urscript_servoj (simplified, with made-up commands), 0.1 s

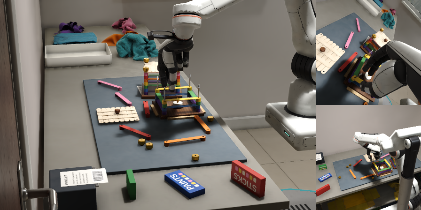R joints -18 17 91 -67 102 80, 603 36 135, -2 0 -100, 5 -100 0, 28, tips 21 42 177, 34 92 178, 9 90 178, -14 57 91, -30 56 83. Torso joints 374. Base. Camera 981 1706 711, -18 -92 -36, -98 20 0
servoj([-0.3107, 0.3051, 1.5861, -1.1692, 1.7832, 1.3986])
rq_move(203)
set_thumb([0.021, 0.042, 0.177])
set_index([0.034, 0.092, 0.178])
set_middle([0.009, 0.090, 0.178])
set_ring([-0.014, 0.057, 0.091])
set_little([-0.030, 0.056, 0.083])
set_torso([0.374])
set_base([0.000, 0.000, 0.0000])

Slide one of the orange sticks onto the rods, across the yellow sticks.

servoj([-0.3387, 0.1830, 1.6911, -1.1376, 1.6461, 1.2955])
set_index([0.034, 0.091, 0.178])
set_middle([0.009, 0.091, 0.178])
set_ring([-0.014, 0.057, 0.093])
set_little([-0.030, 0.056, 0.084])
set_base([0.000, 0.000, -0.0003])
